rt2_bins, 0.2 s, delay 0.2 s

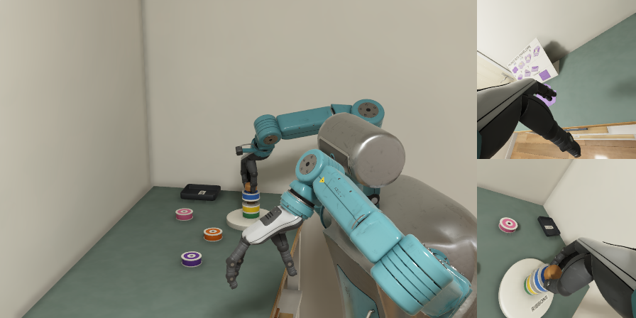R 249 -581 116, 0 0 -100, 3 -100 0, 26, tips 15 25 124, 22 66 126, 4 67 125. L 453 150 205, 0 0 -100, -100 0 0, 96, tips 15 12 123, 21 -106 124, 4 -106 125. Base. Camera 807 1217 773, -27 -92 -29, -96 28 -1

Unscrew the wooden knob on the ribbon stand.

0 128 128 128 128 129 207 225 128 128 128 128 128 128 128 128 128 128 128 128 128 128 128 0 128 128 128 128 128 128 128 128 128 128 128 128
